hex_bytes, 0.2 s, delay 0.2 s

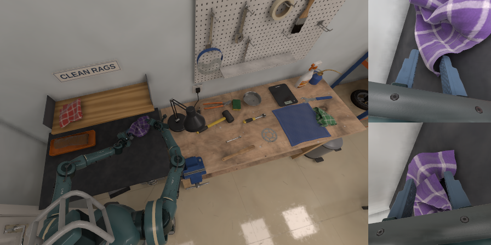R -322 1162 641, -64 54 54, 61 79 -6, 43. L -469 1176 556, 8 54 84, 28 79 -54, 33. Base. Camera 1218, -4 88 47, 100 4 0

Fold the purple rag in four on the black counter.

8048257F7800800800C8F8058157F1800800800D16800800800
